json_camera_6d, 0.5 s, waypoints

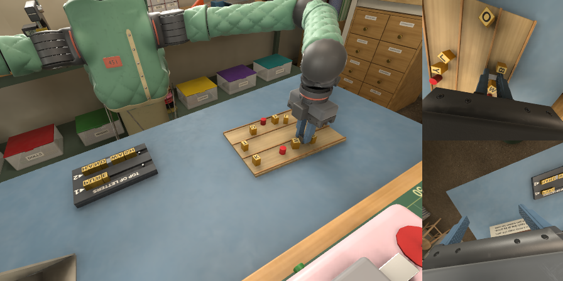R -574 -35 365, 8 74 66, 93 -30 22, 110. L 252 -13 604, 9 74 67, 43 58 -69, 17. Camera 442, -8 -74 -66
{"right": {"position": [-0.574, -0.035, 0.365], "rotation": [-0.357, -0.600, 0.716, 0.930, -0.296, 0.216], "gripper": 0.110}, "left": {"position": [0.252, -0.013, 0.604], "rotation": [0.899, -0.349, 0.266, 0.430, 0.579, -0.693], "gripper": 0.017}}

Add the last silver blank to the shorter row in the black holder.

{"right": {"position": [-0.574, -0.035, 0.365], "rotation": [-0.357, -0.600, 0.716, 0.931, -0.295, 0.217], "gripper": 0.110}, "left": {"position": [0.244, -0.039, 0.581], "rotation": [0.899, -0.348, 0.267, 0.430, 0.578, -0.694], "gripper": 0.010}}
